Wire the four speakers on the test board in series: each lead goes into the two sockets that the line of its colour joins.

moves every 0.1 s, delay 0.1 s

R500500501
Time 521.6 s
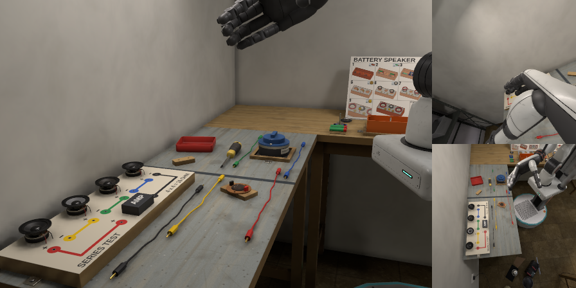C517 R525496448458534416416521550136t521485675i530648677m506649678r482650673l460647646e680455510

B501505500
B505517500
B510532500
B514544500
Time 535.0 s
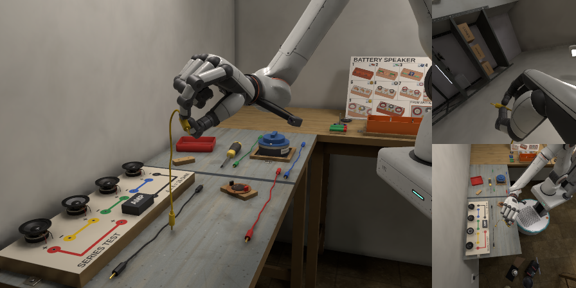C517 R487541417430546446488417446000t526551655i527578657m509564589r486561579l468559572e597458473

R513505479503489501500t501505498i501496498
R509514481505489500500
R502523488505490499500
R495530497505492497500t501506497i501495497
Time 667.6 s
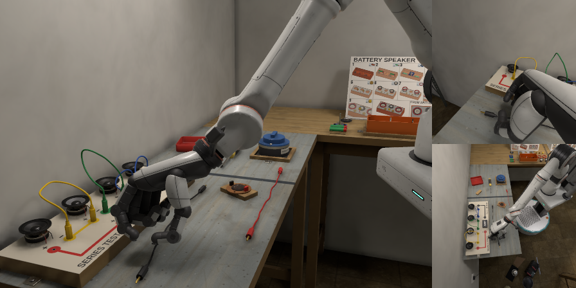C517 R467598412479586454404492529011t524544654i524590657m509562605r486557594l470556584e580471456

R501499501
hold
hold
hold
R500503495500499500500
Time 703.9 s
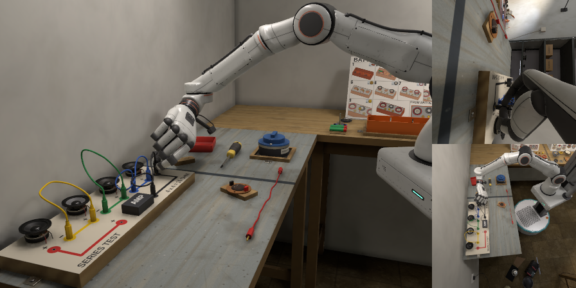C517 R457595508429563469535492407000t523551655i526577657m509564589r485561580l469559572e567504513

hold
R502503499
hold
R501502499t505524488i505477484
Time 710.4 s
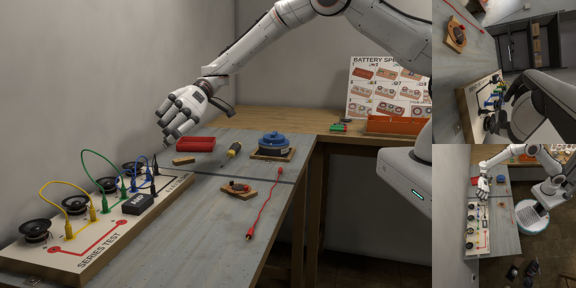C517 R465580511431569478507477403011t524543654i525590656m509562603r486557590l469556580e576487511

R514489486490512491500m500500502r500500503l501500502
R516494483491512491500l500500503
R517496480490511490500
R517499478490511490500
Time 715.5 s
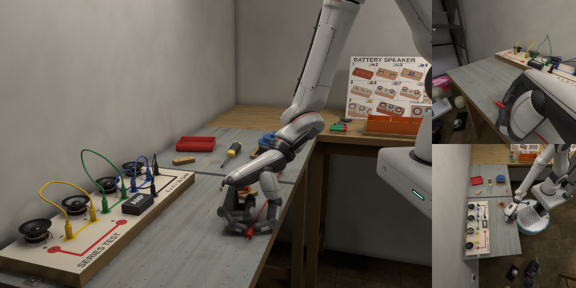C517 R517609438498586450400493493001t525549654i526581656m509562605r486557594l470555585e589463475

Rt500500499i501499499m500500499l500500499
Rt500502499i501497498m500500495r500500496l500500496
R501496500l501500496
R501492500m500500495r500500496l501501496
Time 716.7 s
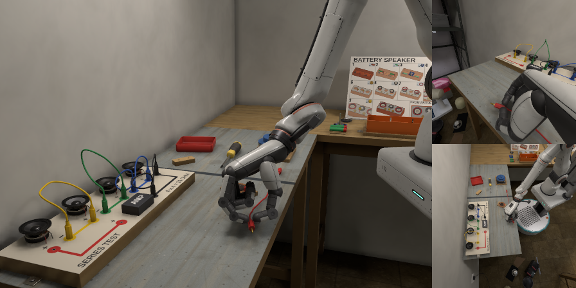C517 R517603438497586450400493493000t525551654i526578657m509562596r486558586l470557578e595459475

Rt500503499
hold
hold
R501500500
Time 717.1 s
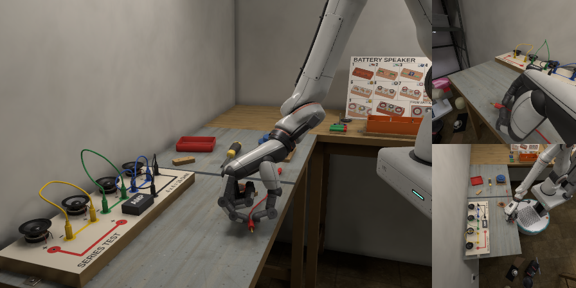C517 R517603438498586450400493493000t524551654i526579657m509562596r486558586l470557578e595459475

hold
R500500500
hold
hold
hold
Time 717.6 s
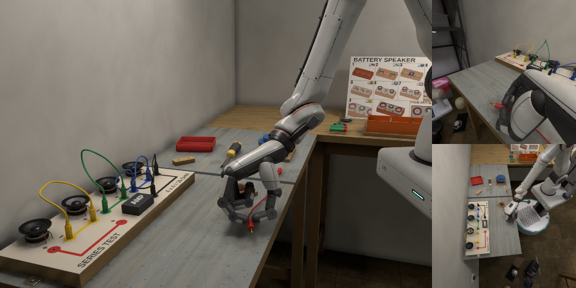C517 R517604438498586450400493493000t524551654i526579657m509562596r486558586l470557578e594459475

R501491500501500503500t502504498i501496498m500501499r499501499
R501482498503499506500m500501497r499501497l500501498
R501472496505498510500m500501497l500501497
R499465495506498513500m500501496r500501496
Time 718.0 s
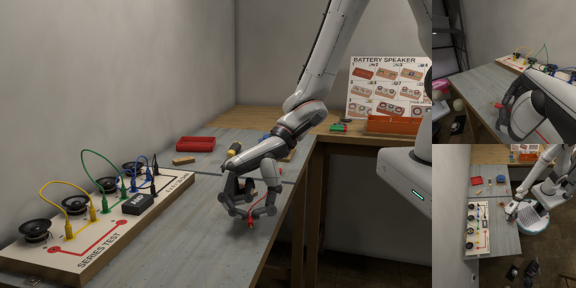C517 R517600438494587452401489492000t525551654i526579657m509563595r486559585l470557577e598457474

R493461493507498515500l500501498
R487460491508497515500t501506498i501495498m500501497r500501497l500501498
R484459490508497516500i501494497r500501498
R483458489508497516500t501508497i501493497m500500498
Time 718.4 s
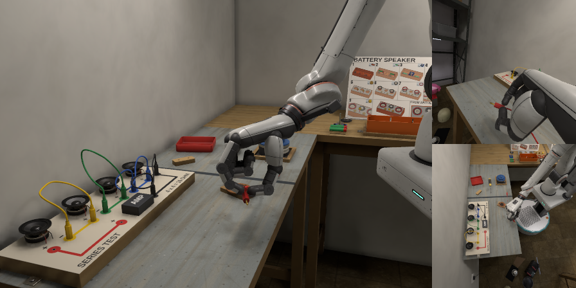C517 R513583435476589461406469487000t526551654i526578657m509564591r486560581l469559574e613452471

R485458489508498516500i501492496l501500499
R487459490508498516500t501509496r499501499
R490462490508499515500t501510495i502491495
R492466490508500513500
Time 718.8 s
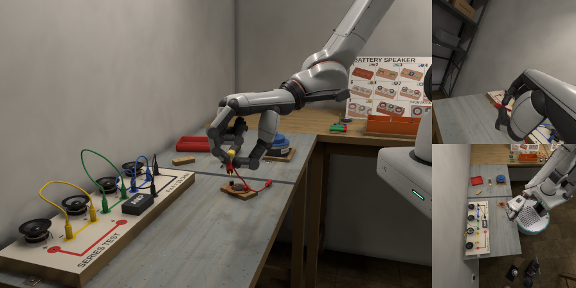C517 R505565431456585470417449478000t525551655i526578657m510564589r486560580l469559573e625449471

R494470491508500512500
R495471491508500511500t501508496i501493496
R498473492508500510500
R500474492507501510500t501505498i500496498
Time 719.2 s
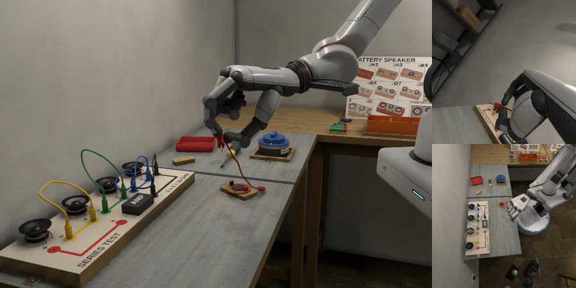C517 R502551427441578481427438471000t525551655i527578657m509564589r485561580l469559572e633448471

R501473493507501510500t500505498
R502474493508501509500
R504474492508502508500m500500501
R506476491508502507500l500500501
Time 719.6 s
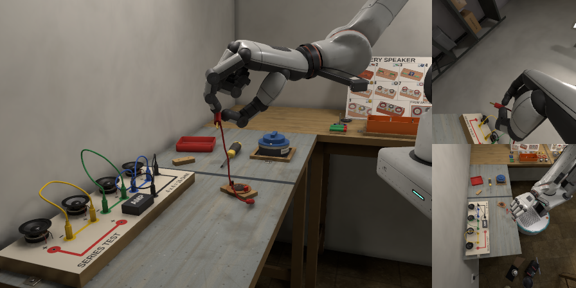C517 R501539424430571490436432465000t525551655i526578657m509564589r485561580l469559572e639448473

R508478488508500506500
R510480485507499505500
R509485482506499504500l501500500
R505489479506498503500
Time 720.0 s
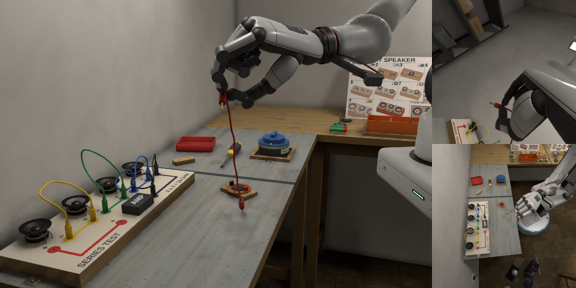C517 R504529419424564499442430458000t525551655i526578657m509564590r485561580l468559573e646448476

R499492476505498502500t501505498
R494495475504498501500
R491496474504498500500
R491498475503498500500
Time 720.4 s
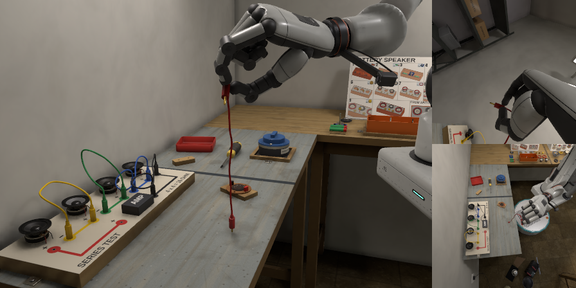C517 R505525408421562502445432451000t525551655i526578657m509564590r485561580l469559573e643448475

R492498475502498501500
R492498475503498501500t501506497i501495498m500500499
R492498475503498501500t501505497i501496498
R493499475502498500500t501506497
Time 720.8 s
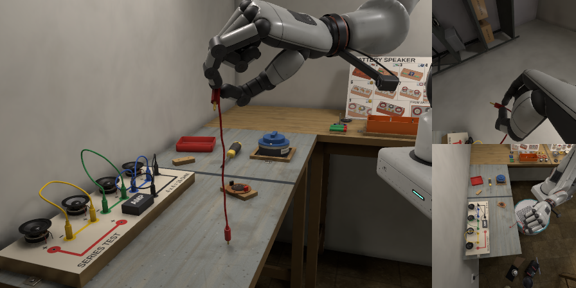C517 R501524397421561504447435446000t525551655i526578657m509564590r485561580l469559573e635448470

R493499475502498500500t501505498
R492498475502498501500t501506497
R492498475502498501500t501505498i500496498
R492499475502499501500t501506497i500495497
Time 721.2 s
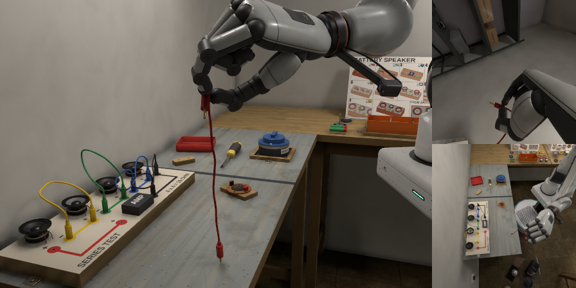C517 R497524385421561505448437442000t525551655i527578657m510564589r485561580l469559573e629449464

R491500474503499501500t501507497
R490503474504499500500t501506497l500500499
R488509476505500499500t501507497
R487516480506501499500i501494497
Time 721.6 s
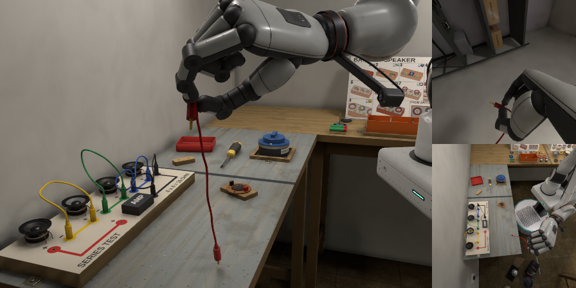C517 R493525373421560507449440438000t526551655i526578657m510564589r485561580l469559573e622451456

R487525489507502498500t501509496i501493496l501500500
R488532499508503497500i502492496
R487534506508504496500t501510495
R486534509508505496500
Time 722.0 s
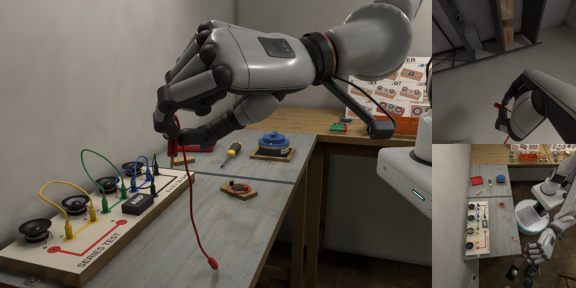C517 R487536367423562517444449434000t525551655i526578657m510564589r485561580l468559572e613456446

R483533512509505496500
R480532515509505495500
R477531519508506495500
R475528521507507496500
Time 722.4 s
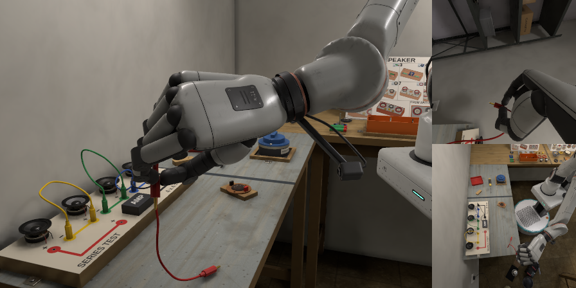C517 R479551373430564532436463433000t526551655i527578657m510564589r485561580l468559572e605462439

R472527525507508496500
R471525527507508496500
R470522529506507496500
R468521531505507496500
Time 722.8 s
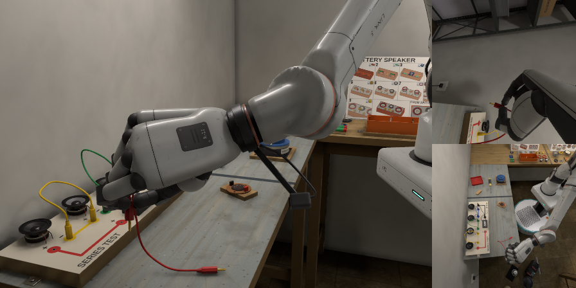C517 R467564383439564547426475437000t526551655i527578657m510564589r485561580l468559572e594470434

R466520532504508496500
R465520533504508496500
R465519533504507497500
R464518532503507497500
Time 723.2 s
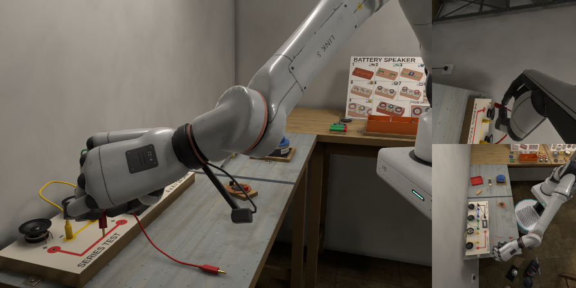C517 R452574397450564559418486445000t526551655i527578657m510564589r485561580l468559572e582481432

R462516531502507497500
R461513529501506498500
R461511526500505500500
R465509522499503501500
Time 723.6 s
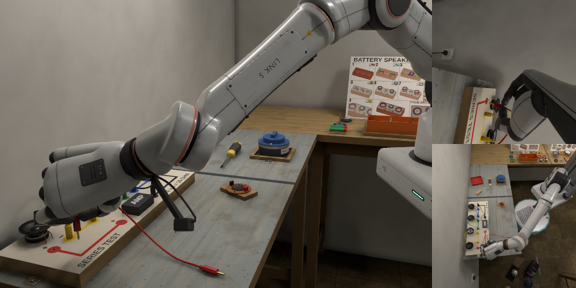C517 R436582410461564566411493454000t526551655i527578657m510564589r485561580l468559572e570495433

R475509515499501501500
R483509510
R492506504
R497500502500500502500
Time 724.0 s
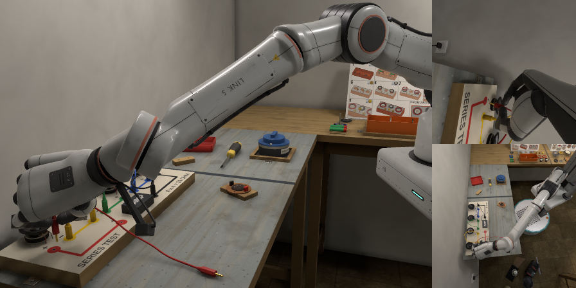C517 R424588417464565567410493458000t526551655i527578657m510564589r485561580l468559572e563508435

Rt501508496
Rt501505497i500495497
Rt501504498i500496498
hold
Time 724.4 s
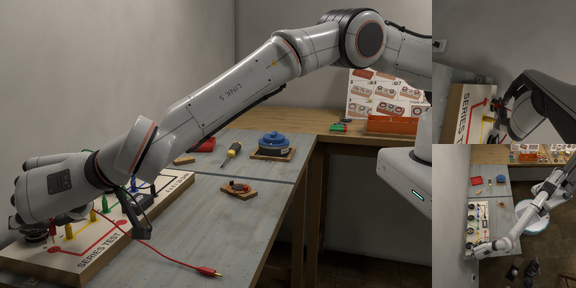C517 R423588417463564567410492458000t526551655i527578657m510564589r485561580l468559572e562510435

Rm500500501l501500501
hold
R501502501
R502507500
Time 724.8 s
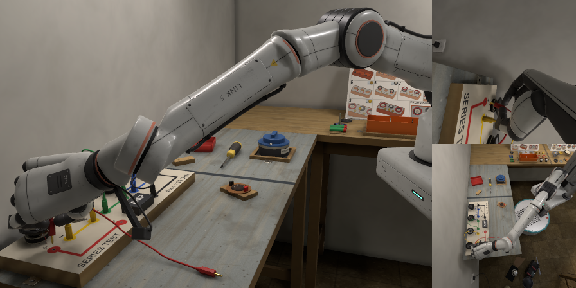C517 R423588417463564567410492458000t526551655i526578657m510564590r485561580l469559573e562509435

R502508500
R501504500
R500501501
R501500500
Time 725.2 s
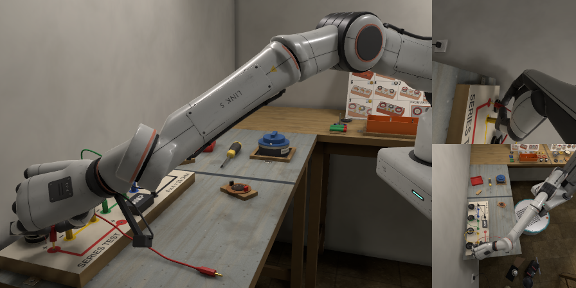C517 R423591417463564567410492458000t526551655i526578657m510564590r485561580l469559573e562511434

R502500500
R503500501
R503500500
R502500497
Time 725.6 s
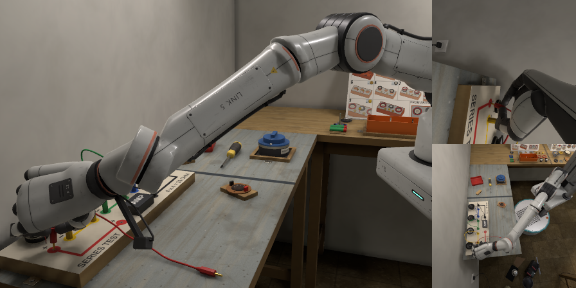C517 R423592416463564567410492458000t526551655i526578657m510564590r485561580l469559573e562511434

R501501495
R500502496
R500501497
hold
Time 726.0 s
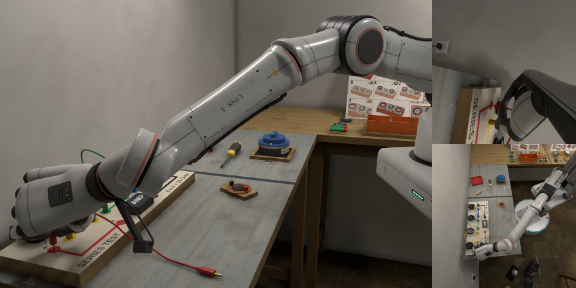C517 R423592414463564567410492458000t526551655i526578657m510564590r485561580l469559573e562513433

hold
hold
Rt500508496i501493496m500500502r500499502l501499502
Rt501513494i502488493
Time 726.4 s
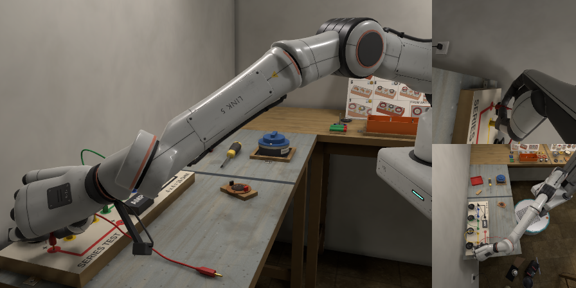C517 R423593414463564567410492458000t526551655i526578657m510564590r485561580l469559573e562513433

Rt501515493i503486492m499500500r501500500l501500500
Rt501516493r500501498
R501501502m500500498
R501503502
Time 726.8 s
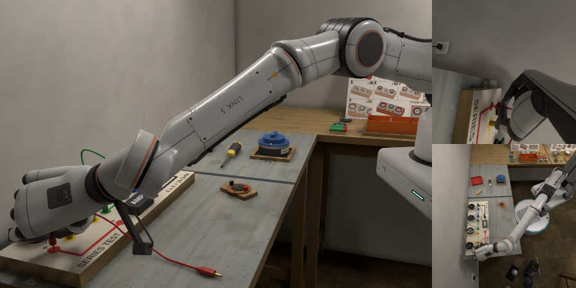C517 R423593414463564567410492458000t526551655i527578657m509564591r486561581l469559573e562513433

R502505502t501517491i502484490l500500499
R501505501t503520490i503481488r500500499
R501506502t505522488i505478486
R502507502t505525486i505475484
